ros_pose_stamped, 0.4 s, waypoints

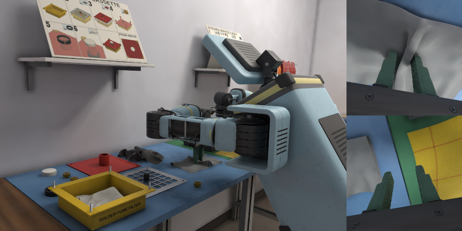R 459 -203 83, 0 -1 -100, 0 -100 1, 35. L 460 -25 14, 0 0 -100, 1 -100 0, 24. Base. Camera -293 997 410, 66 -74 -15, -74 -67 4
right_pose: {position: {x: 0.4588, y: -0.2027, z: 0.0834}, orientation: {x: 1.000, y: 0.001, z: 0.000, w: 0.005}}
right_gripper: {position: 0.0352}
left_pose: {position: {x: 0.4600, y: -0.0249, z: 0.0139}, orientation: {x: 1.000, y: 0.005, z: 0.001, w: 0.002}}
left_gripper: {position: 0.0245}
base: {forward: 0.0000, left: 0.0000, turn_left: 0.000}

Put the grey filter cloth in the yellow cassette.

right_pose: {position: {x: 0.4591, y: -0.2027, z: 0.0833}, orientation: {x: 1.000, y: 0.001, z: 0.000, w: 0.005}}
left_pose: {position: {x: 0.4599, y: -0.0241, z: 0.0089}, orientation: {x: 1.000, y: 0.005, z: 0.002, w: 0.002}}
left_gripper: {position: 0.0205}
base: {forward: -0.0002, left: 0.0000, turn_left: 0.000}
